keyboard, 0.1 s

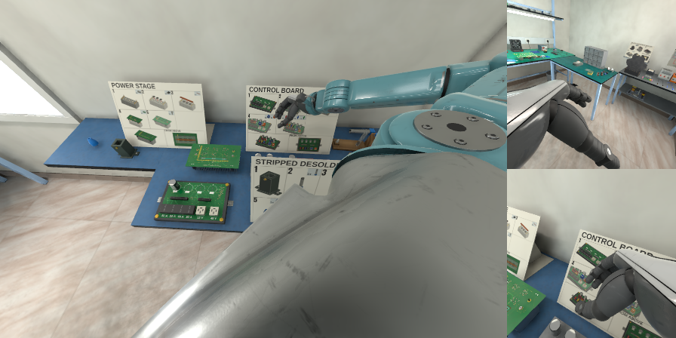R 96 418 501, -54 84 -3, -6 -1 100, 36, tips 15 21 124, 21 72 125, 4 73 126. L -478 265 1, -60 64 47, 62 0 79, 96, tips 15 12 123, 21 -106 124, 4 -106 125. Base. Head -44 56. Camera 1449, 0 83 56, 100 0 0

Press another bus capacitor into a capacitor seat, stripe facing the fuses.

R> f12 k1 e3 l2
